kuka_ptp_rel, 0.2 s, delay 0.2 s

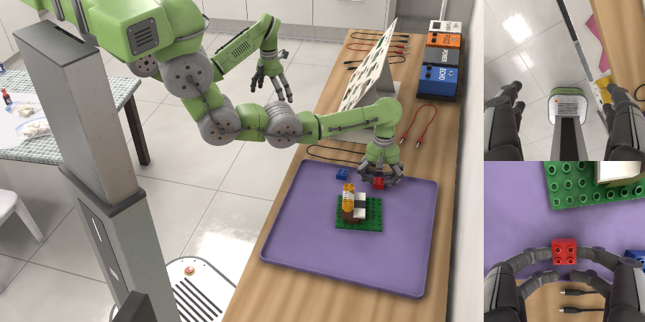R joints 27 19 38 32 145 108 -2, 546 -438 13, 0 -1 -100, -50 86 -1, 27, tips 19 -21 130, 18 22 130, -18 16 128, -18 -16 128. L joints -16 36 -1 78 119 149 -135, 580 51 107, 0 0 -100, 0 -100 0, 126, tips 18 74 147, 18 -74 147, -18 -74 147, -18 74 147. Torso joints 741. Base. Camera -465 -1054 1068, 48 60 -64, 73 -67 -9

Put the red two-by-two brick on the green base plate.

R: PTP_REL {A1 1.94, A2 -3.27, A3 4.15, A4 2.96, A5 -3.16, A6 5.51, A7 6.77}
R: GRIP(12.6)
